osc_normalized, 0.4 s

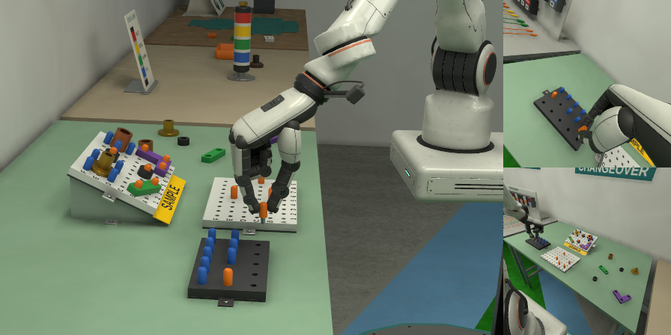R 517 481 105, 0 1 -100, 99 17 0, 0, tips 21 51 177, 23 81 178, 9 63 91, -14 59 81, -31 59 73. Camera 595 1799 591, -4 -95 -31, -100 3 3

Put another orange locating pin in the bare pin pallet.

[-0.080, -0.592, -0.023, 0.004, -0.011, -0.137, 1.00, 0.000, 0.000, 0.000, 0.000, 0.000, 0.000, 0.000, 0.000, 0.000, 0.000, 0.000, 0.000, 0.000, 0.000, 0.000]
